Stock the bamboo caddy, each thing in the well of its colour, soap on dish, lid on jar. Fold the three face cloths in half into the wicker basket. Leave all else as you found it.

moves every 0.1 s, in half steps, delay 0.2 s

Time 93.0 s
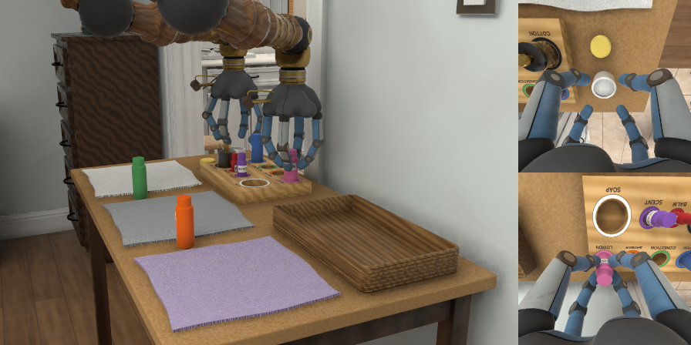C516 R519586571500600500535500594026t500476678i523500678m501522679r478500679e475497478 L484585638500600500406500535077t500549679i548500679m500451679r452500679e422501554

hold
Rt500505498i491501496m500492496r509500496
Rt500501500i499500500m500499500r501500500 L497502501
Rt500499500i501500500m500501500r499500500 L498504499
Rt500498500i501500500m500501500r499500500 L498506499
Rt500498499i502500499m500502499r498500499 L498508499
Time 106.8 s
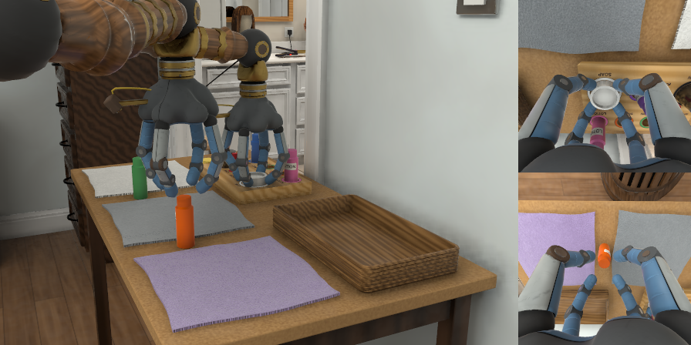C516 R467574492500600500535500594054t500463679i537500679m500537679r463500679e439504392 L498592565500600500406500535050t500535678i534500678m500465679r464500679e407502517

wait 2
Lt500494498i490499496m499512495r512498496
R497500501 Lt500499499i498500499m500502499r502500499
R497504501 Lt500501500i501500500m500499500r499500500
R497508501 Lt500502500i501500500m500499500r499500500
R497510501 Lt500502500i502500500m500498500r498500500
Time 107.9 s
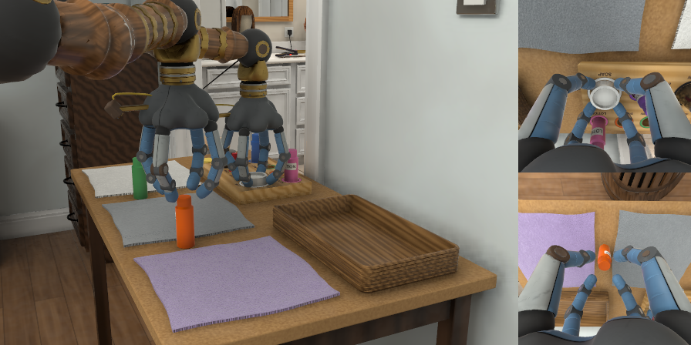C516 R467577492500600500535500594054t500463679i537500679m500537679r463500679e439505392 L498592565500600500406500535057t500538678i537500679m500462679r461500679e407502517

R497510501
R497510501 Lt500501501m500499500
R497510501
R497508501
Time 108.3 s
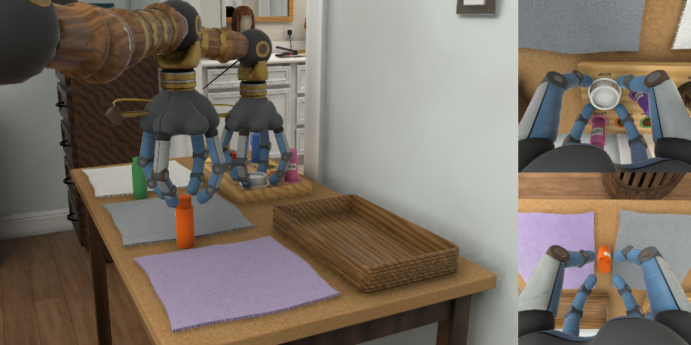C516 R467579492500600500535500594054t500463679i537500679m500537679r463500679e438505392 L498592565500600500406500535070t500544678i544500679m500455679r455500679e407502517

R497508501
R497510501
R497510501
R499510502
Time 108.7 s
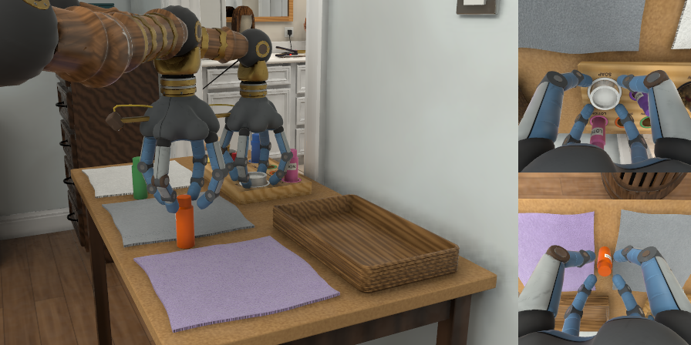C516 R467582492500600500535500594054t500463679i537500679m500537679r463500679e438506392 L498592565500600500406500535071t500545679i544500679m500455679r455500679e407502517

R499510502
R497508501
R497508501
R497510501
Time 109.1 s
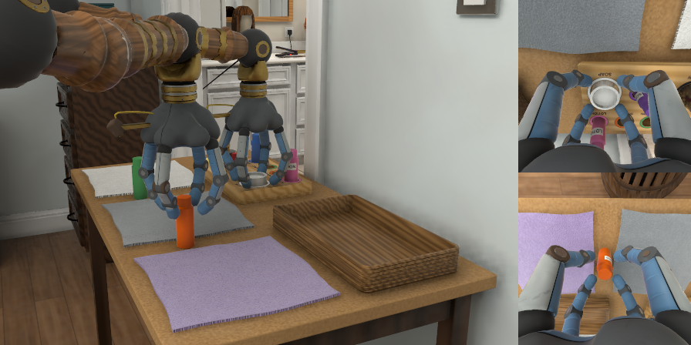C516 R468584492500600500535500594054t500463679i537500679m500537679r463500679e437506392 L498592565500600500406500535071t500545679i544500679m500455679r456500679e407502517

R497510501
R497508501
R497506501
hold
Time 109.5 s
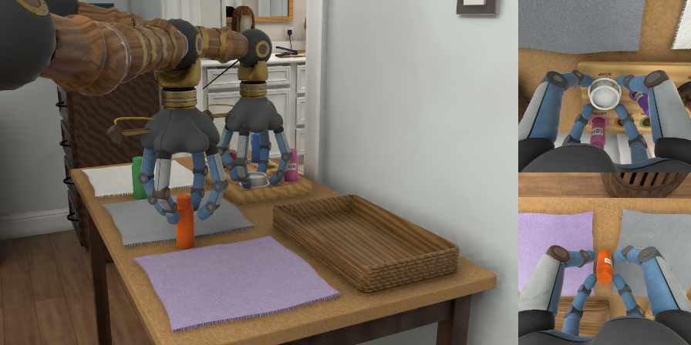C516 R468587492500600500535500594054t500463679i537500679m500537679r463500679e437507393 L498592565500600500406500535071t500545679i544500679m500455679r456500679e407502517

R497500501
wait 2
Rt500501500i498500500m500498500r502500500 L497496501
Rt500504500i494500500m500494500r505500500 L497494501
L497488501
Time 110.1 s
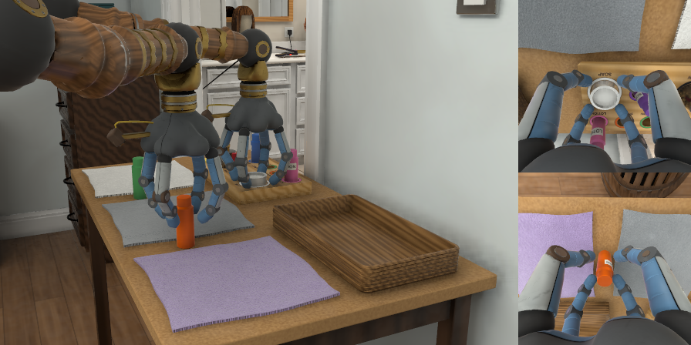C516 R467588491500600500535500594054t500463679i537500679m500537679r463500679e437507393 L498592565500600500406500535071t500545679i544500679m500455679r456500679e407502517

Rt500504501i494500500m500494500r506500500 L497482501
Rt500504501i494500500m500494500r506500500 L497474501
Rt500505500i494500500m500494500r506500500 L496466502
Rt500506500i494500500m500494500r506500500 L497460501
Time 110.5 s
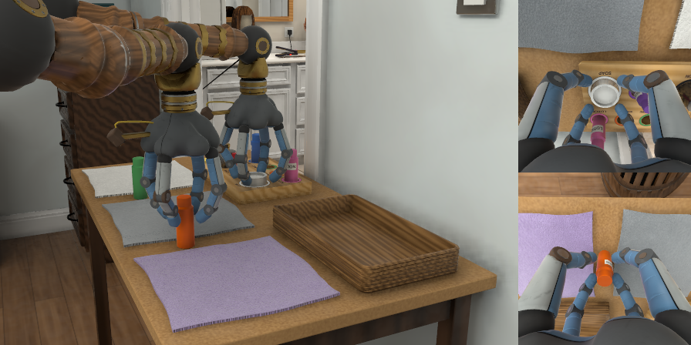C516 R467587492500600500535500594044t500468679i531500679m500531679r469500679e437507393 L498589565500600500406500535071t500545679i544500679m500455679r456500679e406501516

Rt500506499i494500499m500494499r506500499 L499454502
Rt500506500i494500500m500494500r506500500 L497448501e510478488
Rt500506500i494500500m500497500r503500500 L496442502e512476486
Rt500501500i498500499m500497499r502500499 L496438507e511478490
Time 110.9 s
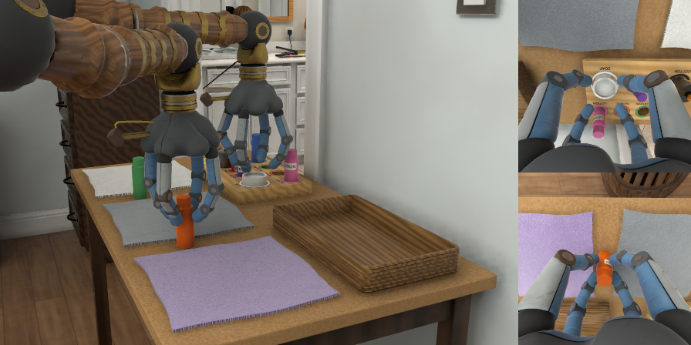C516 R467587492500600500535500594031t500475679i524500679m500525679r475500679e437507393 L498580565501600500406501535071t500545679i544500679m500455679r456500679e407498513

Rt500504497i492500495m500491495r508500495 L490440515e511482495
Rt500507495i487500492m500485492r514499492 L483450530e510488499
Rt500510494i484501491m500484491r516500491 L475462546e510494507
Ri485501492r515500492 L470478557
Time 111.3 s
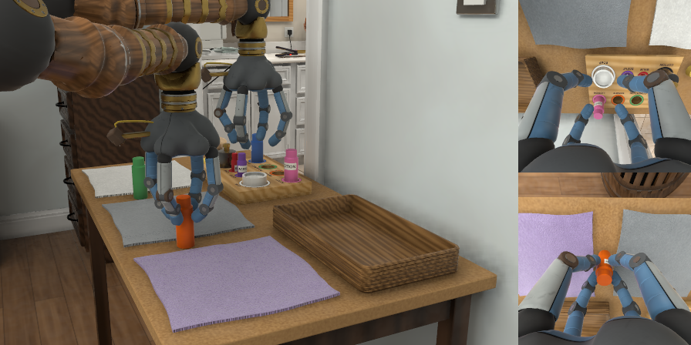C516 R467587491500600500535500594028t500476679i523499679m500523679r476500679e437507393 L497567567501600500406501535071t500545679i544500679m500455679r456500679e408495511

L468492560t500497500i497500500m500504500r503500500
L466498559t500496499i496500499m500505499r505500499
L468498560t500498500i498500500m500503500r502500500e507508522
L468498560t500499500r501500500e509508523
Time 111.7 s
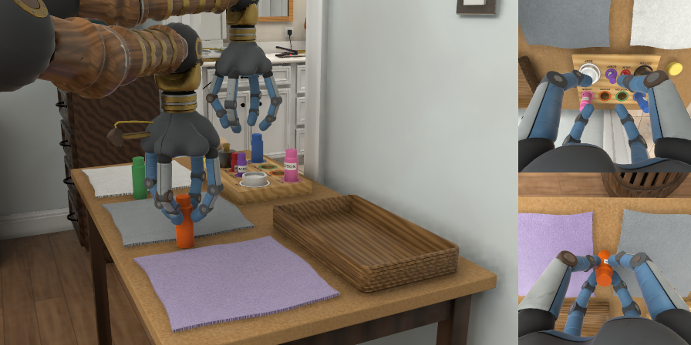C516 R467588492500600500535500594027t500477678i522499679m500523679r476500678e437507393 L491564579500600499406501535068t500543679i543500679m500456679r457500679e409497514

L466500559502500501500e508510524
L466500559e508512524
L468498560e509510527
L468498560e509510530
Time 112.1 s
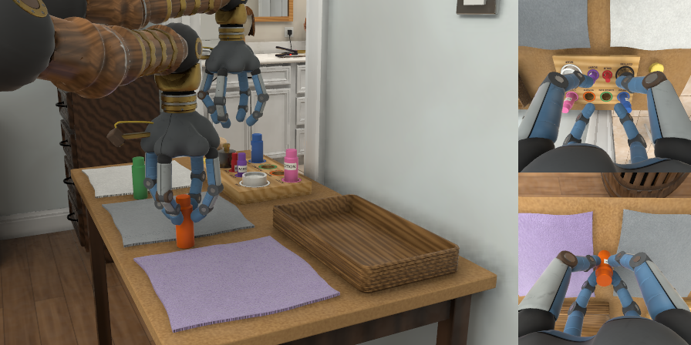C516 R467588491500600500535500594027t500477678i522499679m500523679r476500678e437507393 L484564592500600500406500535064t500542679i542500679m500458679r458500679e410500519

L467498562e511508531
L467500562e511510531
L468500560e510508533
L466498559e510508533
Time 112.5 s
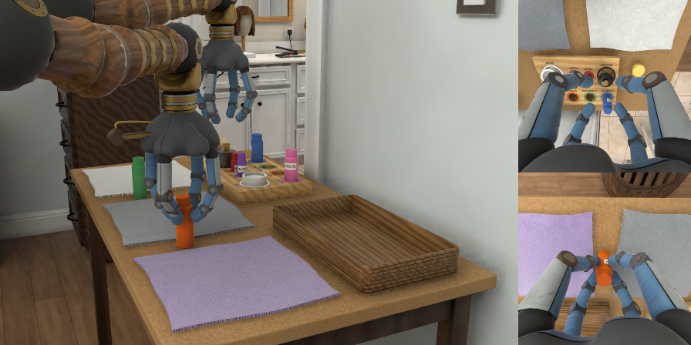C516 R467588492500600500535500594027t500477678i522499679m500523679r476500678e437507393 L477563605500600500406500535064t500542679i542500679m500458679r458500679e412502525

L466500559e510508533
L469508558e509510534
L471518555e506512535
L475534546
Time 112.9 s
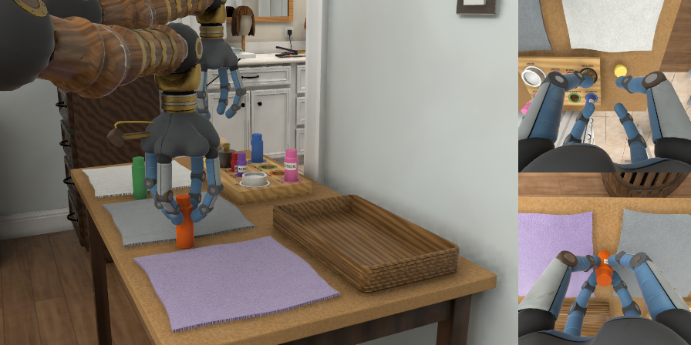C516 R467588492500600500535500594027t500477678i522499679m500523679r476500678e437507393 L470564618500600500406500535064t500542679i542500679m500458679r458500679e414504532

L482548531
L487554516
L492556504
L497552501e489510505
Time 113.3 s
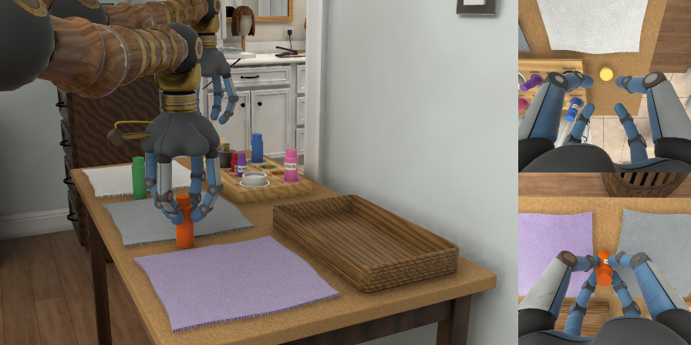C516 R467587492500600500535500594027t500477678i522499679m500523679r476500678e437507392 L466573627500600500406500535064t500542679i542500679m500458679r458500679e412508538

L497546501
L497538501
L497534501
L497524501
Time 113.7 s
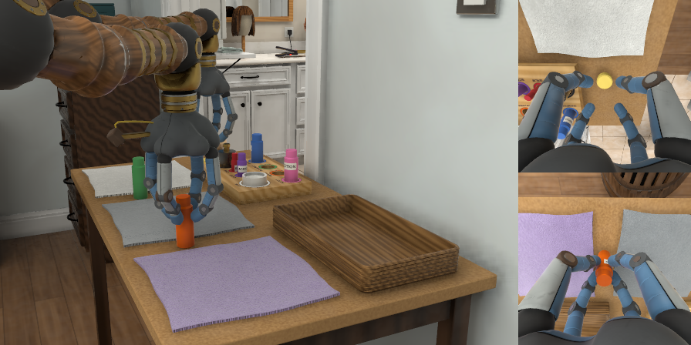C516 R467588491500600500535500594027t500477678i522499679m500523679r476500678e437507393 L466584627500600500406500535064t500542679i542500679m500458679r458500679e410511539

L497518501
L497510501
L497506501
hold
